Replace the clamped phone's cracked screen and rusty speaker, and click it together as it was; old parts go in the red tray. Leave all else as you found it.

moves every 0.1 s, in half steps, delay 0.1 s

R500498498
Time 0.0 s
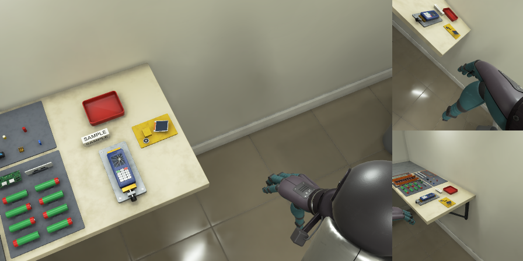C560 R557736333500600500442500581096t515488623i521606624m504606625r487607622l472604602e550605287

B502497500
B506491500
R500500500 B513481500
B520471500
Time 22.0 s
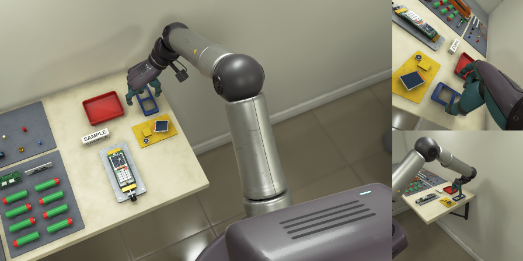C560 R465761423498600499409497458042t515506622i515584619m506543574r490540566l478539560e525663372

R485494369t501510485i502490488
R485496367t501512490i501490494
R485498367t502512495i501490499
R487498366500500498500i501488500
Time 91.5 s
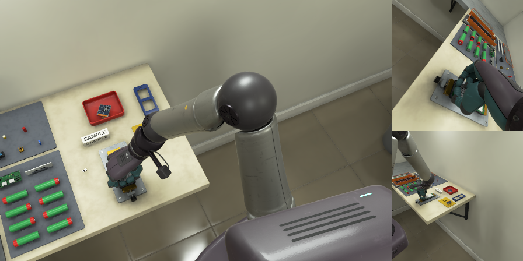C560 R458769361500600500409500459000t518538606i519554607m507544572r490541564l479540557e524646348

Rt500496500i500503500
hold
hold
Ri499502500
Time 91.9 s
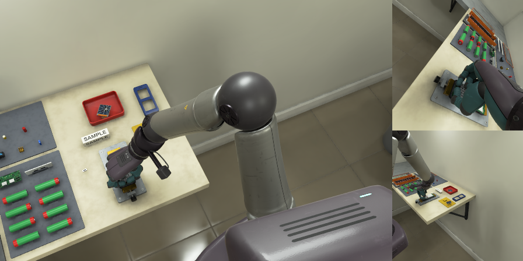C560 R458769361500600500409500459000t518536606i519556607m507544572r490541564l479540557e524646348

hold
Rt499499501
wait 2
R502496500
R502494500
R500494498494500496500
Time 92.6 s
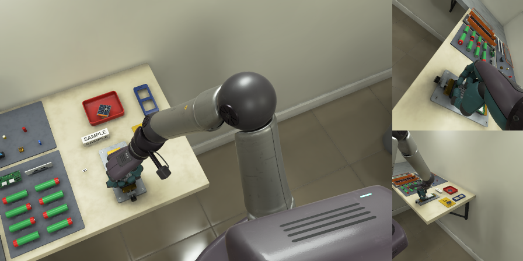C560 R458769361500600500409500459001t518535606i518558607m507544572r490541564l479540557e524646348

R496494496486500493500t499499500
R494496494480500491500t500501500i500501500m500500501r500500501l500500501
R492496494478500491500t500501500
R496500496m500500502r500500502
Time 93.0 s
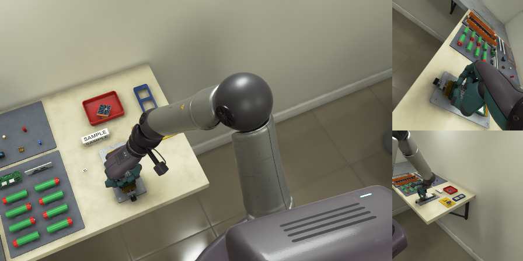C560 R457768360504600492409500459002t517534606i518558607m507544572r490541564l479540558e522647349

R500502498492500496500l500499501
R500504498r500499501
R502504498
R502504500
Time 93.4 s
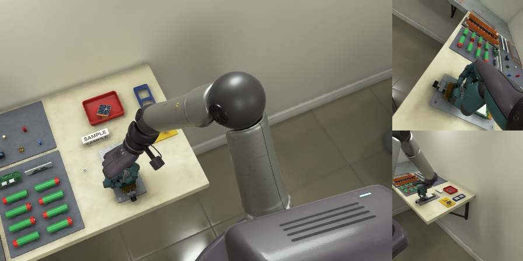C560 R456768360506599487409500459001t517535606i518559607m507544574r490540566l478539559e520648350

Rt500499500
hold
hold
R502498500
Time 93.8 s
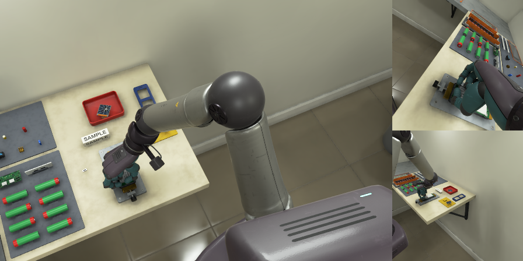C560 R456769360506599487409500459001t517536605i518559607m507544574r490540566l478539559e520648350

R502494498t500498501
R502488498t500498502
R500480500t500496501i499504500
R490468507t500497500
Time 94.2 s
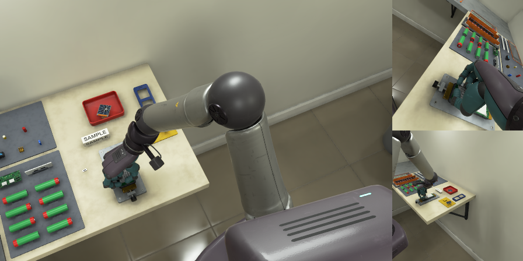C560 R456768360506599487409500459003t517534607i518559607m507544574r490540566l478539559e521648349

R473460513
R441462527500502500500
R414472540e463524516
R394488549500502500500
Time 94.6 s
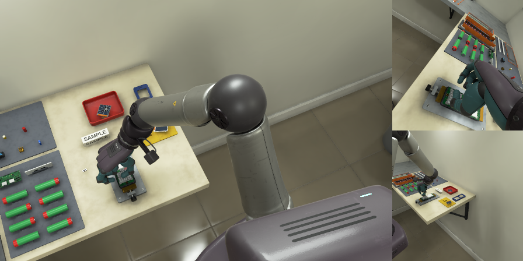C560 R450762363506599487409500460007t517531606i518563607m507544574r490540566l478539559e518648348

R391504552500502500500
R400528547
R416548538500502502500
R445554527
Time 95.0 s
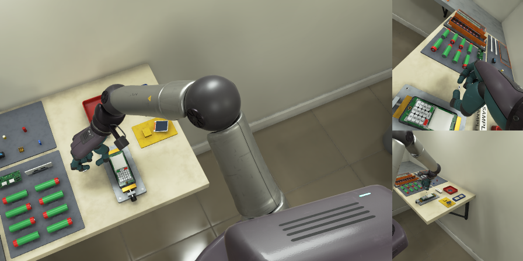C560 R432764371507599486408501460007t517531606i518563607m507544574r490540566l478539559e506658354

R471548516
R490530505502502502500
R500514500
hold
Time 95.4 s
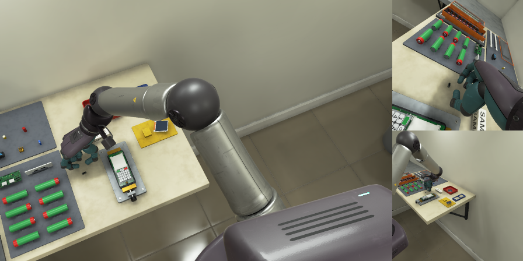C560 R426771374506599486408500461007t517531606i518563607m507544574r490540566l478539559e502663357

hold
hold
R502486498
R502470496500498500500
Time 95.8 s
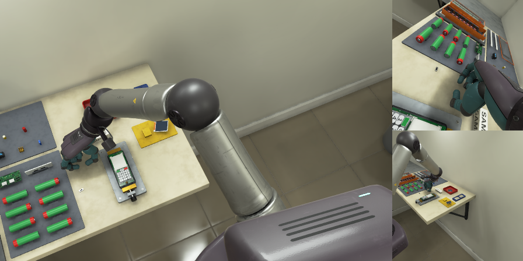C560 R426771374506599487408500462007t517531606i518563607m507544574r490540566l478539559e502663357

R503448484500492500500e513478485
R502438470500488500500
R501450444498484500500
R500476426498482500500
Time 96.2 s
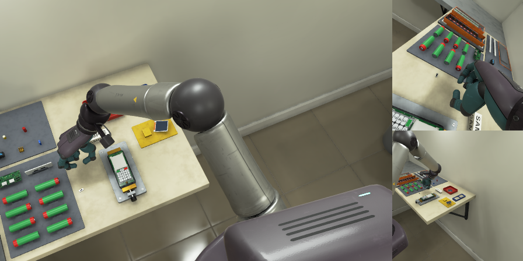C560 R426763370506599487410500456007t517531606i518563607m507544574r490540566l478539559e505658353

R500516426498482500500
R501546442500484500500
R502554466
R501546484500494500500
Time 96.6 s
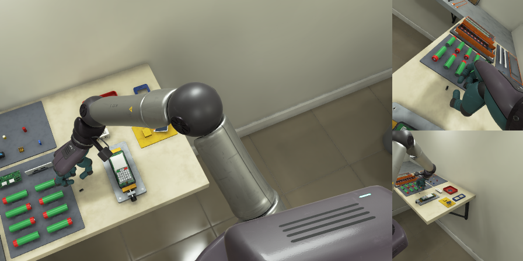C560 R425768359508599487415500448007t517531606i518563607m507544574r490540566l478539559e502659352

R502528494
hold
hold
hold
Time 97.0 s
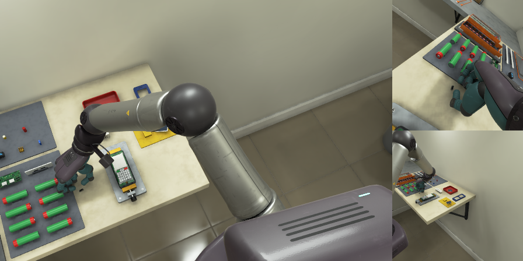C560 R425772358508599487415500447007t517531606i518563607m507544574r490540566l478539559e501661353

R506504492500504500500
R509512486500508500500e506498504
R509514486
R506514494
R504510498
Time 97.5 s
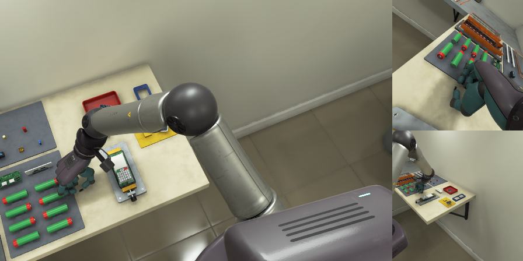C560 R426774357508599487414500450007t517531606i518563607m507544574r490540566l478539559e501661353

R502508500
hold
hold
Rt500504500i500496501
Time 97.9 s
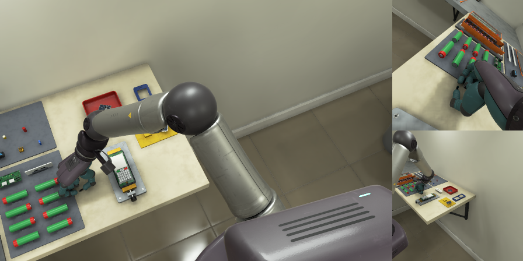C560 R426775356508599487413500450007t517531606i518563607m507544574r490540566l478539559e501662354

Rt500502499i500499500
Rt500503499i500498499m500500497r500500498l501501498
Rt500502499i500498499r500500497
Rm500500497l501500497
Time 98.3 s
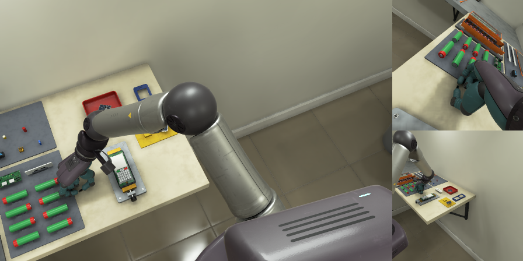C560 R426775356508599487413500450003t517534605i518561607m507544572r490540564l479540558e501662354

Rm500500497r500500497l500500498
Rm500500497r500500497l500500498
Rm500500497r500501498
Rt500501500l500501499
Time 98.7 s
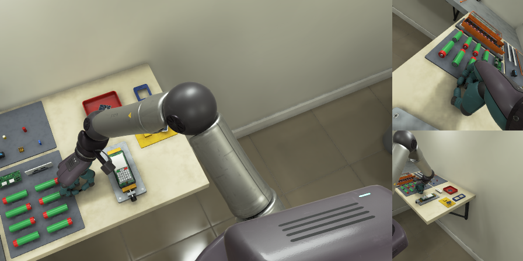C560 R426775356508599487413500450001t517536605i518559606m507544568r490540561l479540555e501662354

hold
hold
R502494500i500499500
R502488500m500500501
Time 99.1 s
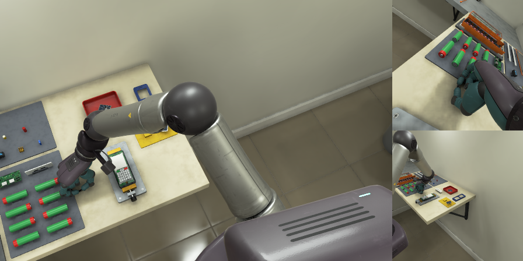C560 R426775356508599487413500450000t517536605i518559607m507544567r490541561l479540555e501662354

R502476500
R504466500t500501500
R510454509500502502500t500500501i500500501m499500506r500500505l500499505
R521446521500504500500t500501500i500499500m499500504r500500503l500499503
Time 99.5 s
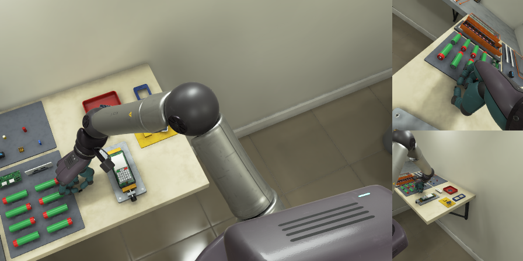C560 R426770357507599487413500450000t517537605i518558607m507544569r490541562l479540555e503659352

R541450548500508500500t500498501i500500501m500500502
R558460569500512500500m500500502r500500502l500500501e544476508
R569476587500514500500e545484522
R573488590500514500500e541492526
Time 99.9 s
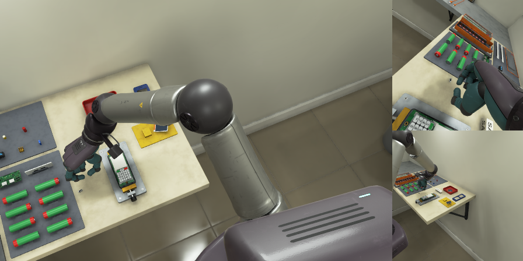C560 R434763367506599487410500456001t517535606i518559608m506543573r491540565l478539559e510655352

R573500590500514500500l501500501e535500528
R568508585500512500500e530506529
R553512565500508500500e519508527
R536516542
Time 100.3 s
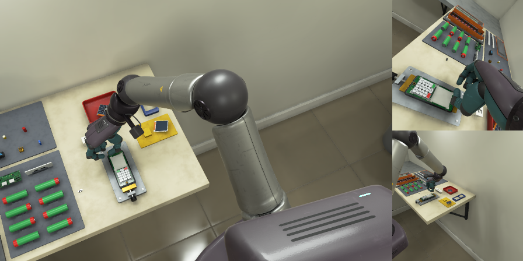C560 R446764381505599486407500462001t517535606i518559608m506544574r491540566l479539559e515655357

R519512521
hold
hold
hold
